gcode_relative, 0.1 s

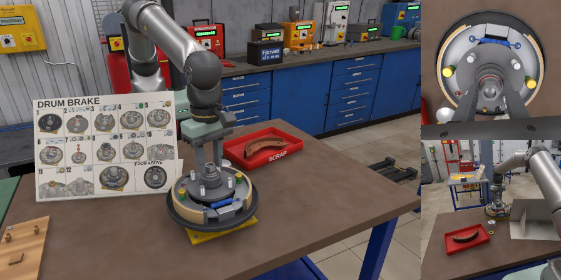R 712 18 148, 0 0 -100, 24 -97 0, 36. Camera 1232 -169 487, -84 31 -44, 37 93 -6

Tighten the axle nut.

G91 G1 X0.1 Y0.6 Z0.2 A0.0 B0.0 C12.2 S36.0
